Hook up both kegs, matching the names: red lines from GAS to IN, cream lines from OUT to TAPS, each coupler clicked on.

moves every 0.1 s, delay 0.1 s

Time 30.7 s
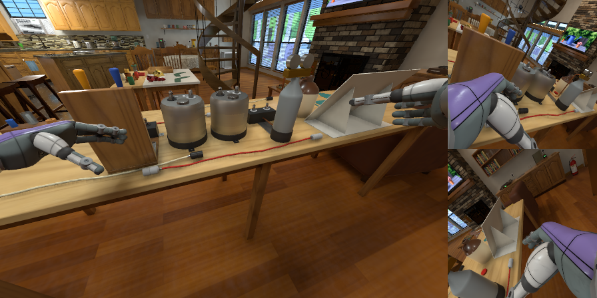C536 R582527322480545587598517513096t515488623i521606624m504606625r487607622e622534240 L443547312587546516515506401096t515512623i521394624m504394625r487393622e400589238 E509536

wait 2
Li501500500r500511501
Li502500500m501500500r500542494
Lm502500500r502564467
Li502500500r503552448
Lr503525455
Lr501503475
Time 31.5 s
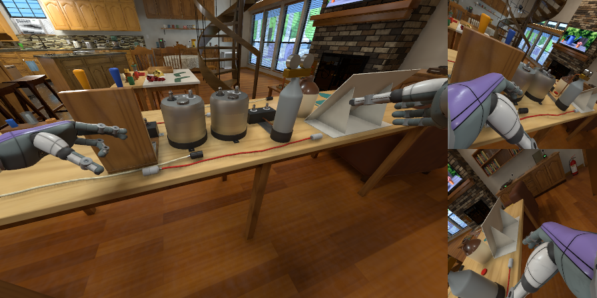C536 R582527322480545587598517513096t515488623i521606624m504606625r487607622e622534240 L443547312587546516515506401096t515512623i523395624m506394625r489457592e400589238 E509536

Lr500500492
Lr500499496
hold
Ri501500500r500489501
Ri502500500m501500500r500458494
Rm502500500r502436467
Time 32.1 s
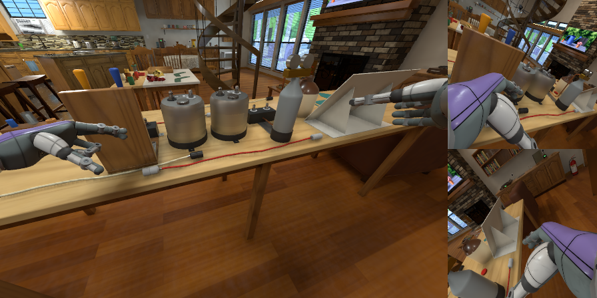C536 R582527322480545587598517513096t515488623i521606624m504606625r487604622e622534240 L443547312587546516515506401096t515512623i524395624m506394625r490460566e400589238 E509536

Rm502500500r503448447
Ri501500500r502477457
Rr501496478
Rr500499493
Rr500500495
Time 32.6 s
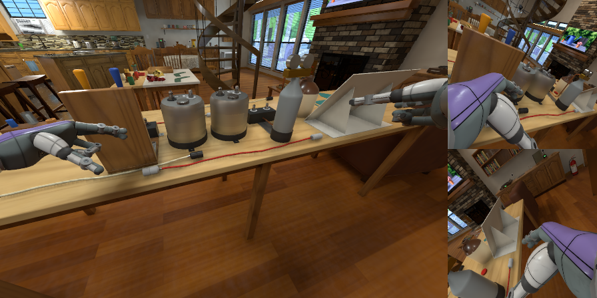C536 R582527322480545587598517513096t515488623i524605624m506606625r490540572e622534240 L443547312587546516515506401096t515512623i524395624m506394625r490460566e400589238 E509536

R500498500r500501496 L500498500
R500493499e497504504 L500493500e495490495
R500487499e495504507 L500487499e492482491
R500482500e494500507 L500482499e492476490
R500478500e493495507 L500479500e493474493
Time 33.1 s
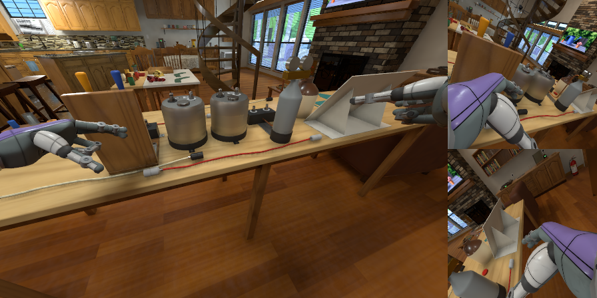C536 R582526323480545587598517513096t515488623i524605624m506606625r490540566e621537242 L443546312587546516515506401096t515512623i524395624m506394625r490460566e398587237 E509536

R499472500501500500500e492492509 L500473500501500500500e491470495
R499474500e492492509 L500474500e492472497
R500478500e493491506 L500477500e494475498
R501480500e494490504 L500480500e497478497
R500481500e494489504 L500481500e498479497
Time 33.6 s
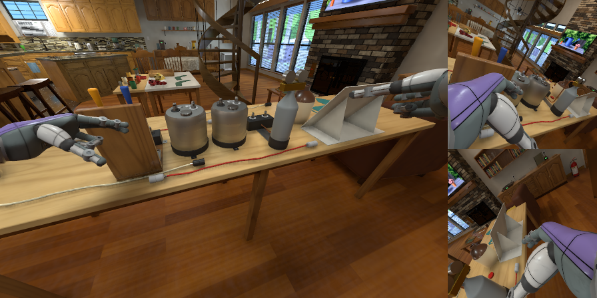C536 R582524325480544587598517514096t515488623i524605624m506606625r490540566e617544249 L443544315587546516515506401096t515512623i524395624m506394625r490460566e395583237 E509536

R500478500e494488504 L500479500e497477498
R500480500e494488504 L500480500e497478498
R500482500e494489503 L500482500e498479498
R499481500e494488504 L500481500e498478498
R500479500e493488504 L500479500e497477498
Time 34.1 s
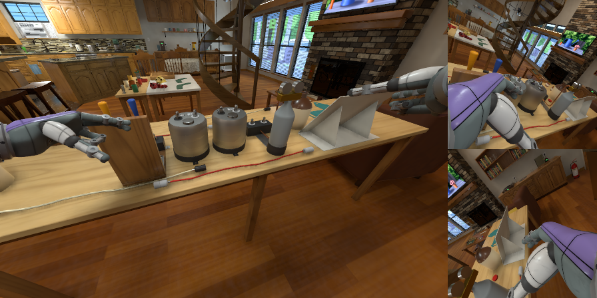C536 R582524327480544587598517514096t515488623i524605624m506606625r490540566e614549253 L443544317587546516515506401096t515512623i524395624m506394625r490460566e394582238 E509536

R500479500e493488504 L500478500e498477498
R500478500e492487503 L500479500e498477498
R500478500e492487504 L500479500e498477497
R500479500e491489504 L500479500e498476498
R500481501e489490504 L500480500e498477497
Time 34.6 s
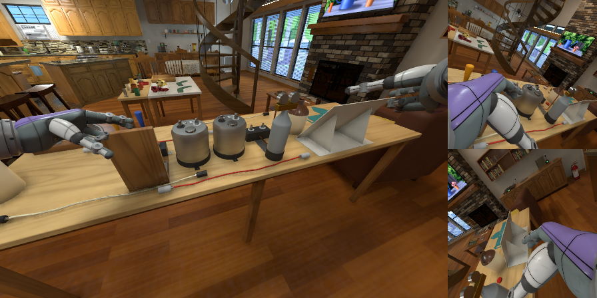C536 R583524330480544588598517514096t515488623i524605624m506606625r490540566e611553258 L444544320587546516515506401096t515512623i524395624m506394625r490460566e393581240 E509536

R500482501e488492503 L499482501e499477496
R500486501e487494500 L499485501e501479494
R500494501e487501501 L500493500499500500500e500485494
R500500501499500500500e490506503 L501499500e499493496
Re494505504
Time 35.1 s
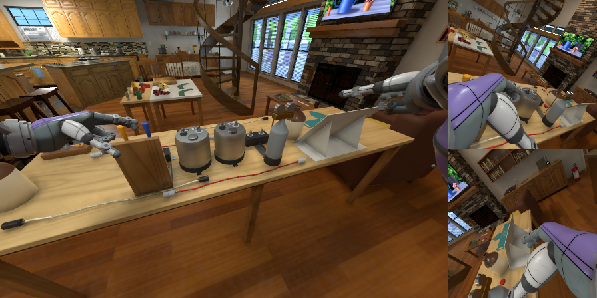C536 R583527334480544588598517514096t515488623i524605624m506606625r490540566e605561262 L444547323587546516515506401096t515512623i524395624m506394625r490460566e393582241 E509536

hold
hold
hold
E498503
E485516
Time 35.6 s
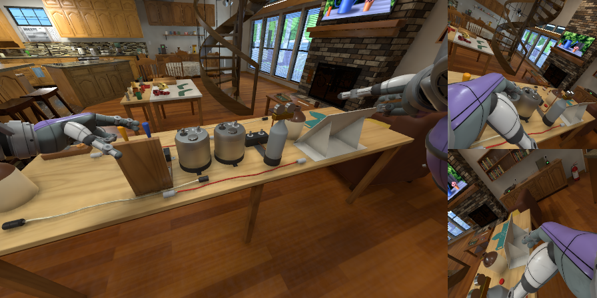C536 R583528334480545587598517513096t515488623i524605624m506606625r490540566e603563263 L444547323587546516515505401096t515512623i524395624m506394625r490460566e393581241 E509536

E469534
E461542
E470533
hold
hold
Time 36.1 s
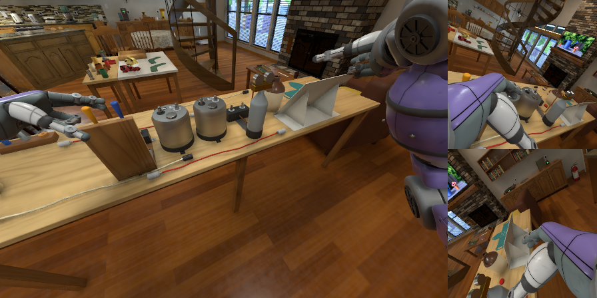C545 R567524346468545583595517527096t515488623i524605624m506606625r490540566e597559278 L431544316584546528528506404096t515512623i524395624m506394625r490460566e392578227 E501545

hold
hold
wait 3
B502503501
B506507504
B511513508
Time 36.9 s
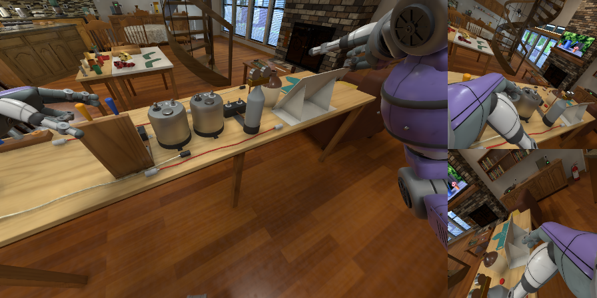C546 R566524347467545583594517528096t515488623i524605624m506606625r490540566e597559280 L430543315584546529530506405096t515512623i524395624m506394625r490460566e392578226 E500546

B515518510
B519523513
B523527515
B526532517
B528534518
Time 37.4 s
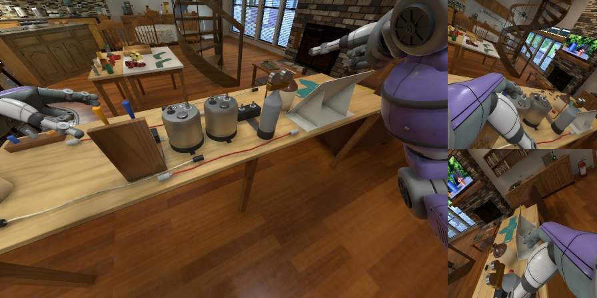C546 R566524347467545583594517528096t515488623i524605624m506606625r490540566e598559278 L430543315584546529530506405096t515512623i524395624m506394625r490460566e393578225 E500546

B529536520
B530537521
B531538521
B532538521
B531537521
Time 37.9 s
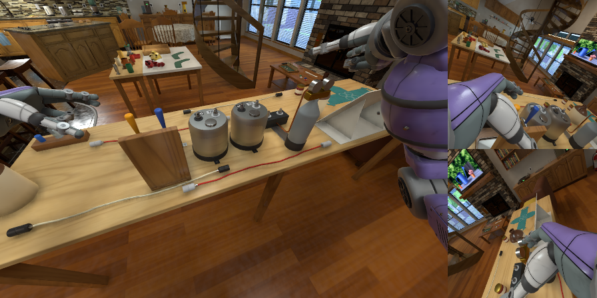C546 R566524347467545583594517528096t515488623i524605624m506606625r490540566e599559277 L430543315584546529530506405096t515512623i524395624m506394625r490460566e394577225 E500546

B528535520
B525532517
B524529516
B521525514
L500500501 B517520511
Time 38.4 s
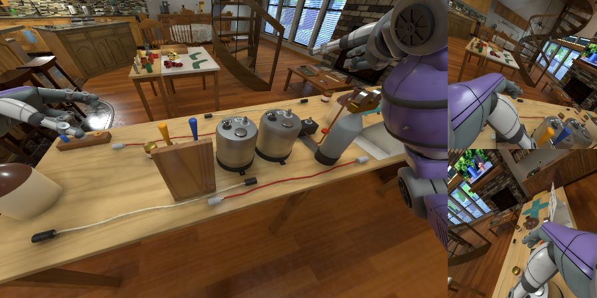C546 R566524347467545583594517528096t515488623i524605624m506606625r490540566e599559278 L430543315584546529530506405096t515512623i524395624m506394625r490460566e393577225 E500546

B513515508
B508510506
hold
hold
hold
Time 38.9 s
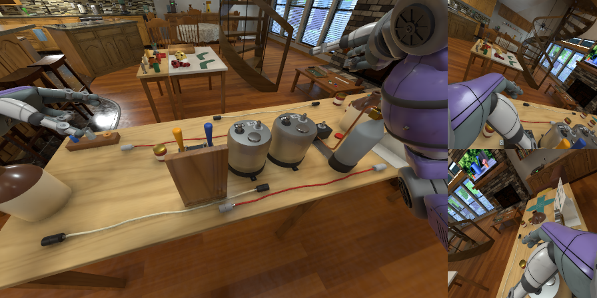C546 R566524346467545583594517528096t515488623i524605624m506606625r490540566e597559279 L430543315584546529529505405096t515512623i524395624m506394625r490460566e392577225 E500546

hold
hold
hold
hold
hold
L503504505498499500500t500496501i500507501m500504500
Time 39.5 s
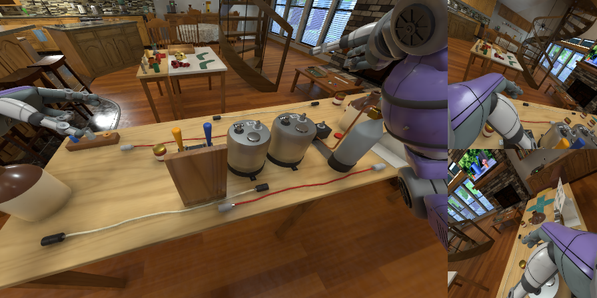C546 R566524347467545583594517528096t515488623i524605624m506606625r490540566e597559280 L430543315584546529530506405096t515512623i524395624m506394625r490460566e392577226 E500546

L506509511494498499500t500490501i500513501m500510500
L511516522489495497500t500489501i500514501m500512500
L516523532484493496500t500487500i500511500m500512500
L521530540480491496500t500488500i500511500m500512500e488474530
L523534545477490496500t500489500i500504500m500512500e495477543
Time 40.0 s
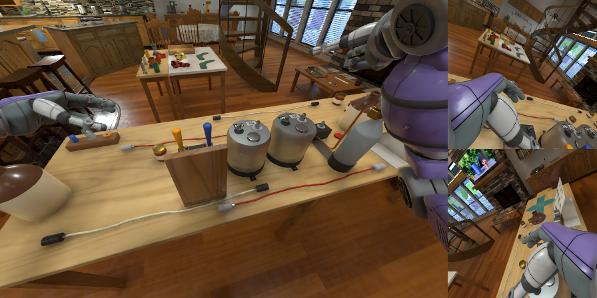C546 R566524347467545583594517528096t515488623i524605624m506606625r490540566e597559280 L435550324584547526535490407077t515500624i524410626m506406625r490460566e388572230 E500546

L523536547476489496500i500504500m500505500e509490553
L523536549475488495500t500499500i500500499m501500500e523502560
L524535547476489495500t500488499i499507499m500504499r500500499
L526536548476489496500t500499500i500501500m500502500r499500500
L526536548476489496500t500488499i500506500m500507499r500500499
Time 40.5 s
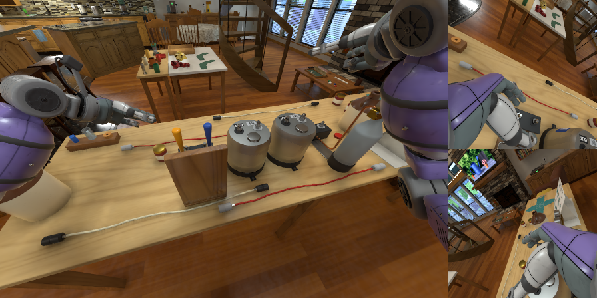C546 R566524347467545583594517528096t515488623i524605624m506606625r490540566e597559280 L447569348584550520548449428058t515489624i524417625m506415625r490460566e395568257 E500546

L526536548476489496500t500504500i500498500m500500501r500500501
L525535546476490496500m500499500
L523531542479491496500
L518525532483492497500m500499500
L513516521489495499500
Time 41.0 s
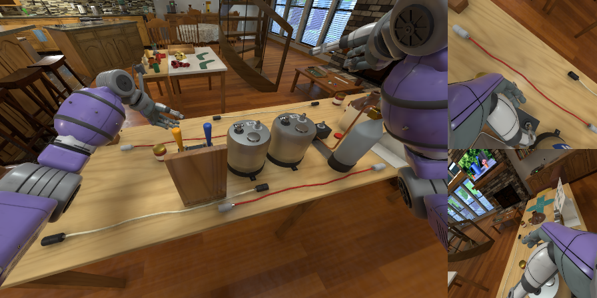C546 R566524347467545583594517528096t515488623i524605624m506606625r490540566e597559280 L459587372585551513552422465054t515487624i523418625m506418625r490460566e419564284 E500546

L507508511495497500500
hold
hold
L500500500500500500500
L500500500
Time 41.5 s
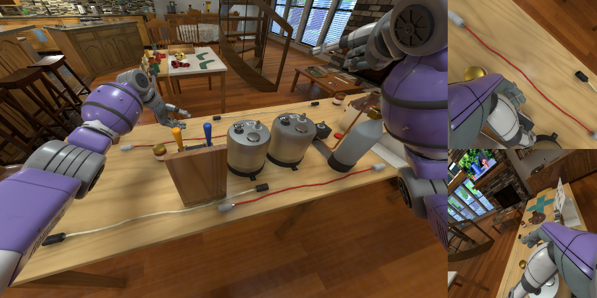C546 R566524347467545583594517528096t515488623i524605624m506606625r490540566e597559280 L463591378585551512552418476055t515488624i523418625m506418625r490460566e428559291 E500546

hold
hold
R498500500500499499500
R492501501499496495500
R483503503497492490500
R473505504495487485500e499490506
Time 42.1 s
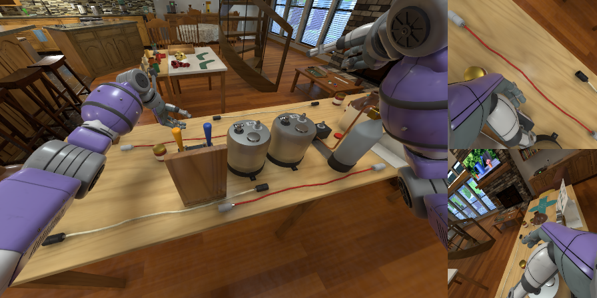C546 R564524347466547581594513532096t515488623i524605624m506606625r490540566e597559280 L463591378585551512552418476055t515488624i523418625m506418625r490460566e428559291 E500546

R466508503494483480500e500486506
R461512502493480474500e500483507
R459517500491478470500e499481508
R459522499490476467500e499480508
R462527497489474465500e499478507
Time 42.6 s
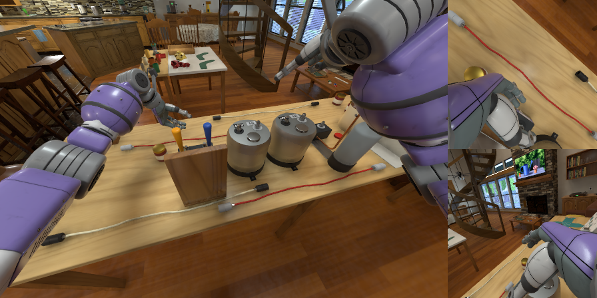C546 R544532347469573561576480562096t515488623i524605624m506606625r490540566e596551284 L463591378585551512552418476055t515488624i523418625m506418625r490460566e428559291 E500546

R469532494488474464500e500478505
R476536492487474462500e501477504
R484537492487476463500e500477504
R491537492487478465500e501477503
R498534492487480468500e502478501
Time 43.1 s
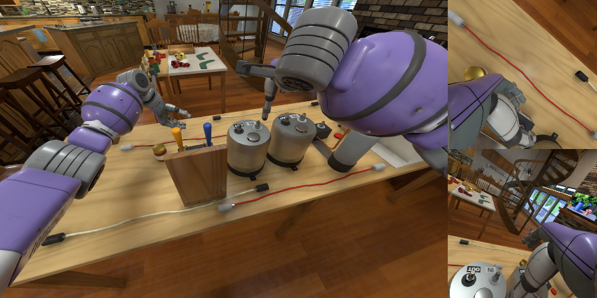C546 R532550343506594535519465592096t515488623i524605624m506606625r490540566e595539287 L463591377585551512552418477055t515488624i523418625m506418625r490460566e428559291 E500546

R505531492488482471500e503481499
R509527493489485475500e502484499
R510522494490489481500e502487499
R509515496492492486500e501489499
R507510497495494490500e500493499
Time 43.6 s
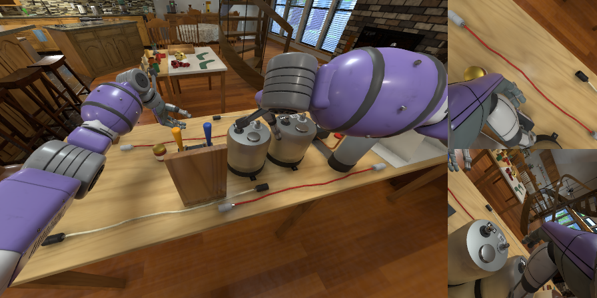C546 R537565339541588523479485597096t515488623i524605624m506606625r490540566e596529287 L463591377585551512552418477055t515488624i523418625m506418625r490460566e428559291 E500546

R503505499498497495500e499497500
R501502500499499498500
hold
hold
hold
L499501499
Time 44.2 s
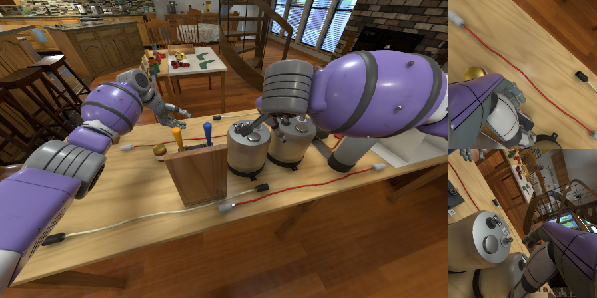C546 R539567338547586521475490596096t515488623i524605624m506606625r490540566e596528287 L463591378585551512552418476055t515488624i523418625m506418625r490460566e428559291 E500546

L498503496501503501500
L495507492503506502500
L491510487505509503500e492516489
L486513482506512504500e491522484
L479516478508515506500e487525479
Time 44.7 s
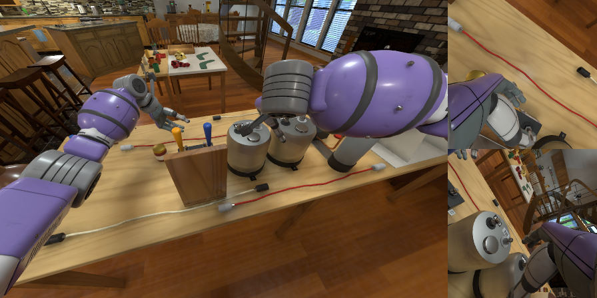C546 R538567338546586522475490596096t515488623i524605624m506606625r490540566e596528287 L460595373584553506552421467055t515488624i523418625m506418625r490460566e425563288 E500546

L472517473510517508500e484528474
L466516468511518511500e482529469
L460515462512519514500e481528464
L453513457512519517500e479527459
L447509453511519521500e479523456
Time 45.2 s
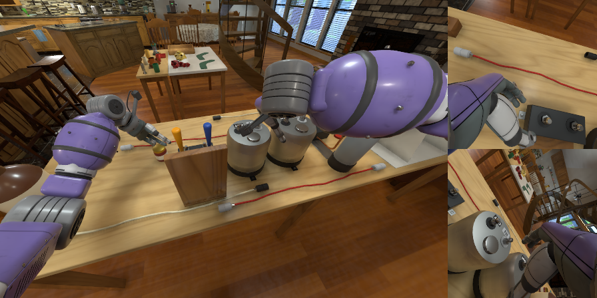C546 R539567338546586522475490596096t515488623i524605624m506606625r490540566e596528287 L441604356571570493551442436055t515488624i523418625m506418625r490460566e417577273 E500546

L444506451510520524500e480519454
L443500448508520528500e480514452
L444496447506519532500e482510452
L450493452504518535500e486508456
L456490458503516538500e491506460
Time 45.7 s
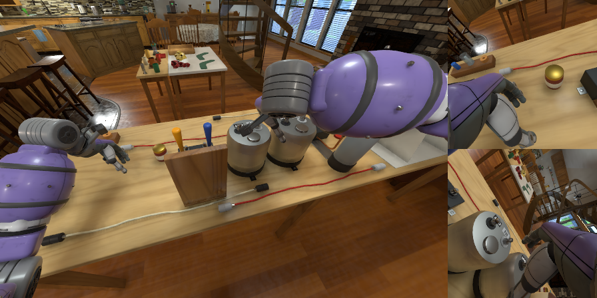C546 R539567338546586522475490596096t515488623i524605624m506606625r490540566e596528287 L410605329524596489544479413056t515488624i523418625m506418625r490460566e406587248 E500546

L465488465502513538500e495506465
L473485472501511535500e498505470
L481486479500508529500e501504478
L487486484501505523500e502503483
L491488488501503518500e502503486
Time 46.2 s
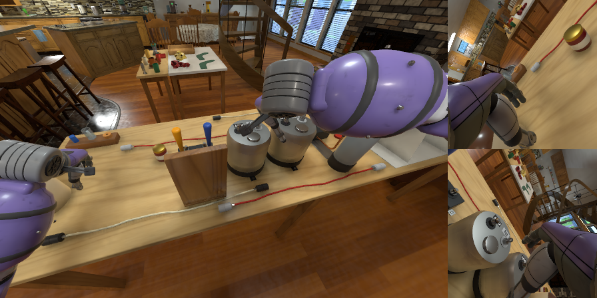C546 R539567338546586522475490596096t515488623i524605624m506606625r490540566e596528287 L392598313462592494529505405056t515488624i523418625m506418625r490460566e404590230 E500546

L494490491500502513500e501502491
L497494495500501507500e501500495
Le500500498
hold
hold
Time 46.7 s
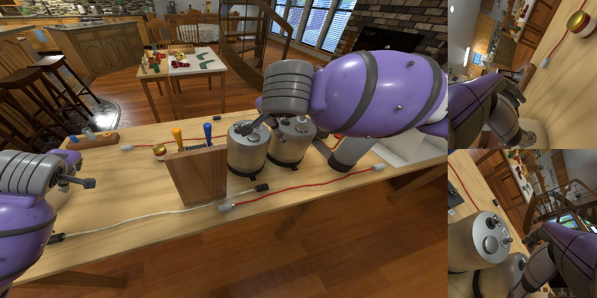C546 R539567338546586522475490596096t515488623i524605624m506606625r490540566e596527287 L389594309448585496525511404056t515488624i523418625m506418625r490460566e404591225 E500546

hold
R500505496t500503501i500494501m500497500 L498502496
R500512490t500508501i500489501m500492500 L494505490
R500524482t500512501i500486501m500488500 L489510481
R500535476t500511500i500488500m500488500 L485515474
R500545471t500511500i500489500m500488500e503522497 L481518467500500501500
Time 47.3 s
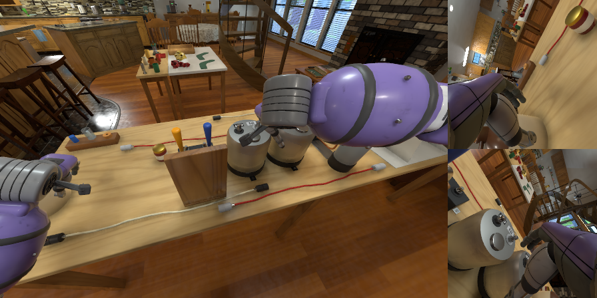C546 R538572334546586522475490596086t515496624i524594626m506599625r490540566e597531286 L387596305448585495525510404056t515488624i523418625m506418625r490460566e405591219 E500546

R500552470500500499500t500512500i500496500m500488500e500526498 L478520462
R500557475t500507500i500496500m500495500e497531498 L477522460
R500560483t500505500i500497500m500495500e495533497 L478523462499500500500
R500559495t500505500e493530497 L482527469
R500555504500500499500t501521498i499490499m500489498r500500498e492527498 L486531476
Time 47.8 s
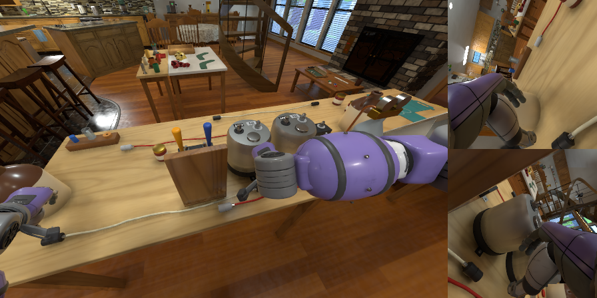C546 R539600321547585522475490596060t515509624i524584626m506585625r490540566e596546285 L375607286447585495525510404056t515488624i523418625m506418625r490460566e411589194 E500546

R500542506t500505500i500497500m500497500r500500499e493520498 L492528487
R500526505t500496500i500501500m500501500r500500501e495512499 L498520496
R501513503r500500501e498505499 L500511500
hold
hold
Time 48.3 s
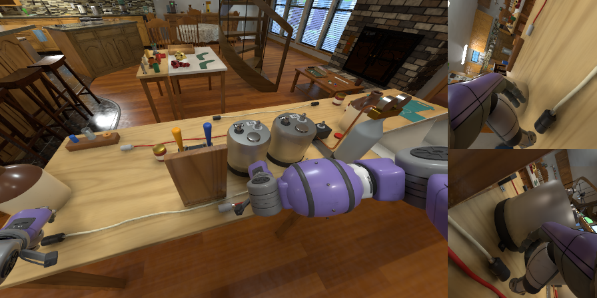C546 R539619323548585522475490596052t515514624i523581625m506581625r490540566e593555284 L372619279447585495525510404056t515488624i523418625m506418625r490460566e417589186 E500546

hold
hold
R499500500e504515491
Re506529482
Re506535477
R501500500501500500500e504534476
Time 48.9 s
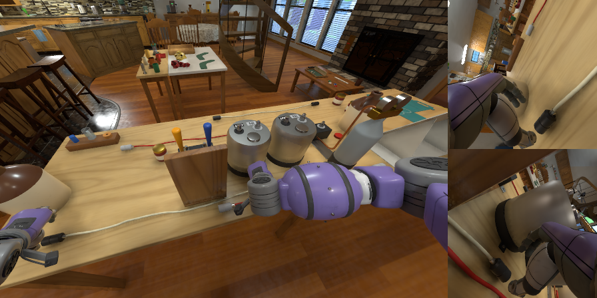C546 R538619323548585521475490596055t515512624i523582625m506582625r490540566e595561281 L372619279447585495525510404056t515488624i523418625m506418625r490460566e417589186 E500546

R500500500e501533475
Re497532475
Re494532474
Re491533473
R499500500e489531473
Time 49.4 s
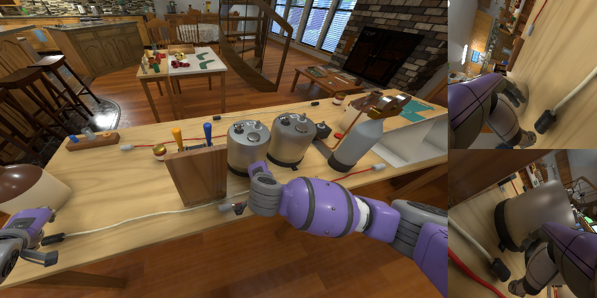C546 R539619323548585522475490596055t515512624i523582625m506582625r490540566e594578267 L372619280447585495525510404056t515488624i523418625m506418625r490460566e417589186 E500546

Re485530471
Re482529471
R500500500e478529469
Re475528470
Re471526469
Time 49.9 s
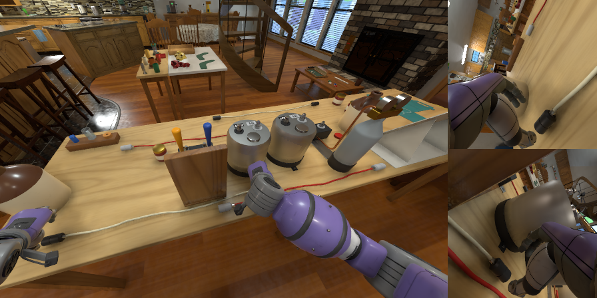C546 R538619323548585522475490596055t515512624i523582625m506582625r490540566e586594252 L372619280447585495525510404056t515488624i523418625m506418625r490460566e417589186 E500546

Re466523469
Re463520470
Re472513479
hold
hold
